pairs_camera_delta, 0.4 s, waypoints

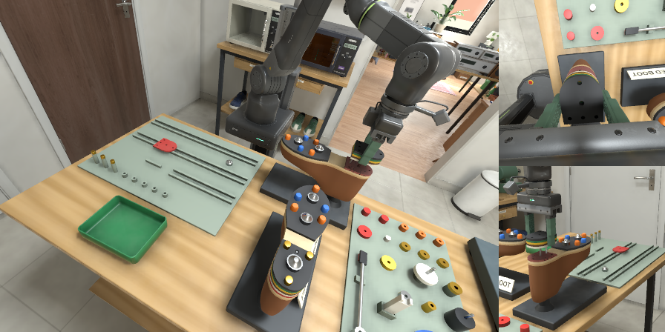R 301 -34 584, -16 73 66, -42 56 -71, 58. Base. Camera 541, 15 -73 -66

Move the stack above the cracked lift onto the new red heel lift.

position x=-135 y=-69 z=-1 rotation rx=+0.0 ry=-0.1 rz=+0.0 grip=-10 | base forward=+0 left=+0 turn_left=+0.0
